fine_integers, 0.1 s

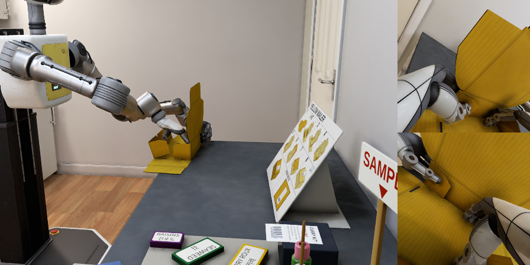R 601 21 777, 2 -1 -100, 100 -7 2, 94, tips 10 -4 134, 25 106 136, 6 106 135, -11 107 131. L 681 140 811, -6 -96 -26, -100 6 0, 6, tips 17 -41 132, 26 -64 135, 7 -64 134, -11 -64 132. Base. Camera 891 -1530 1275, -12 96 -26, 99 12 -1
60054,2076,77747,22885,21259,162,9433,966,-417,13354,2481,10647,13551,644,10624,13531,-1141,10678,13133,68081,13970,81143,13442,-14345,10340,606,1725,-4150,13198,2606,-6363,13520,712,-6388,13407,-1091,-6355,13158,0,0,0

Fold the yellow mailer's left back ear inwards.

59989,2022,77121,22983,21405,13,9313,966,-216,13454,2475,10643,13553,737,10801,13626,-1137,10698,13130,67867,14043,81119,13439,-14332,10327,713,1725,-4050,13198,2606,-6563,13420,712,-6588,13307,-1091,-6455,13058,10,1,3
